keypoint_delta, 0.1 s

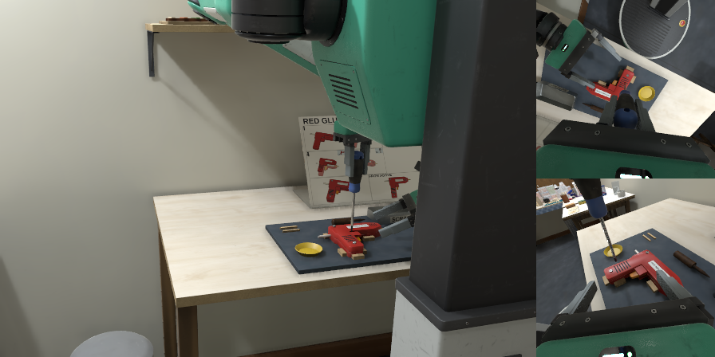R 289 478 1217, -88 47 7, 8 0 100, 110. L 215 338 1200, 2 100 -2, -86 0 -51, 31. Base. Camera 562, 0 29 96, 100 -1 0

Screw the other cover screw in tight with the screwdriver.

R500500500 L503499491530500514473500487 B500500500
